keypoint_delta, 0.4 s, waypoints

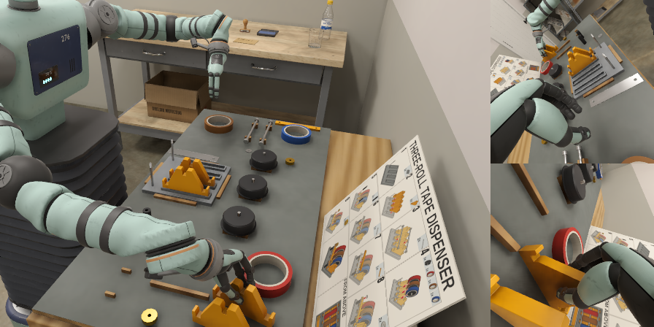R 24 560 443, 42 88 -23, 48 0 88, 10, tips 13 27 104, 20 49 105, 6 49 105. L -73 447 1091, 0 100 0, -7 0 100, 22, tips 13 -22 105, 20 -56 105, 5 -57 105. Base. Camera 621, 3 54 84, 100 -5 0

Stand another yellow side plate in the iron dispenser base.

R500483502504500509495500492t501511496i499494498m499494498 L500500500499500504500500496t500500500i500500500m500500500 B500500500
